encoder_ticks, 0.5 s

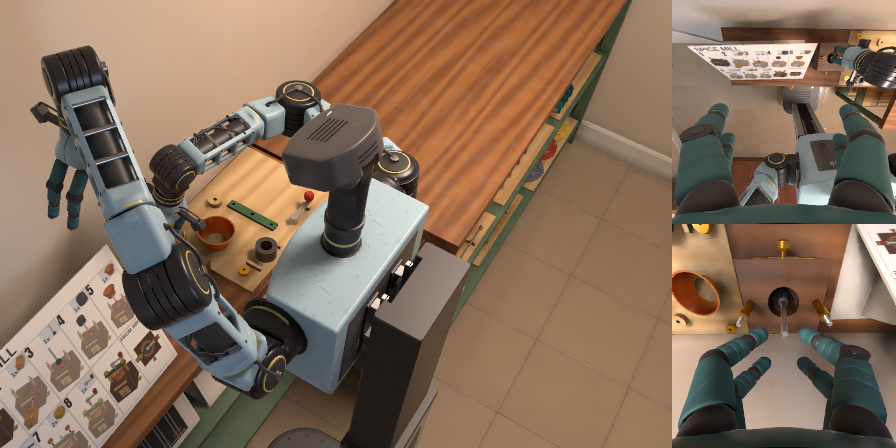R joints 85 23 -85 103 75 -91 -12, 465 -20 187, 20 2 -98, -1 100 2, 31, tips 19 -24 131, 19 23 131, -19 23 131, -19 -23 131. L joints 170 24 -138 71 -27 115 -61, 376 212 583, 0 0 -100, 0 -100 0, 112, tips 19 66 131, 19 -66 131, -19 -66 131, -19 66 131. Torso joints 774. Base. Camera -318 835 1572, 27 -59 -76, -85 -51 9
3018,2310,1084,3215,2903,1014,1915,31,19,-24,131,19,23,131,-19,23,131,-19,-23,131,3983,2321,476,2855,1739,3357,1359,112,19,66,131,19,-66,131,-19,-66,131,-19,66,131,774,0,0,2048

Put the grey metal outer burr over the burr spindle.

3020,2438,1096,3331,2973,994,1626,54,19,-35,131,19,35,131,-19,35,131,-19,-35,131,3985,2326,475,2868,1738,3349,1362,112,19,66,131,19,-66,131,-19,-66,131,-19,66,131,778,0,0,2048
